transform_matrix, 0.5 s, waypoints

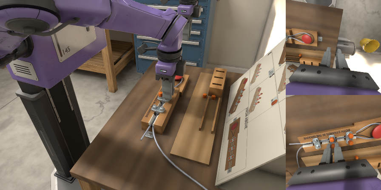R 452 -6 69, 0 0 -100, -4 100 0, 12. L 423 279 143, 0 0 -100, 1 100 0, 20. Base. Camera 623 -520 472, -36 71 -60, 91 42 -5
right matrix: -0.999 -0.035 0.002 0.452 -0.035 0.999 0.004 -0.006 -0.002 0.004 -1.000 0.069; gripper: 0.012
left matrix: -1.000 0.012 0.003 0.423 0.012 1.000 0.000 0.279 -0.003 0.000 -1.000 0.143; gripper: 0.020
base: 0.000 0.000 0.000

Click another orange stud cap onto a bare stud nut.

right matrix: -0.999 -0.045 -0.003 0.452 -0.045 0.999 -0.004 -0.006 0.003 -0.003 -1.000 0.062; gripper: 0.000
left matrix: -1.000 0.012 0.002 0.424 0.012 1.000 0.000 0.279 -0.002 0.000 -1.000 0.143
base: 0.000 0.000 -0.001
